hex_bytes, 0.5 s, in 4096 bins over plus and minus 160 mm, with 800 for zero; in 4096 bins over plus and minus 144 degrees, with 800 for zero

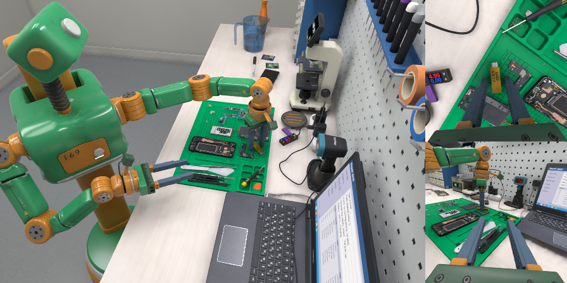R -96 661 557, 92 10 37, 37 0 -93, 42. L 127 738 720, 1 100 -2, -90 0 -44, 32. Camera 1514, -2 70 71, 100 3 0

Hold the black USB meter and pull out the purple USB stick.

8008018008008008007997F880179980A8097E49A1
